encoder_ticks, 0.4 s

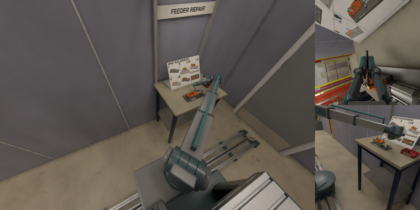R joints 57 82 239 239 56 -106 -26, 668 -608 934, 48 73 -49, -18 -47 -87, 3. Torso joints 694. Base. Camera 24 137 1679, 58 -27 -77, -43 -90 0
2692,2976,239,239,2687,844,1757,3,694,0,0,2048

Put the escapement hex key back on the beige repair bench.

2693,2980,238,238,2686,846,1755,0,694,0,0,2048
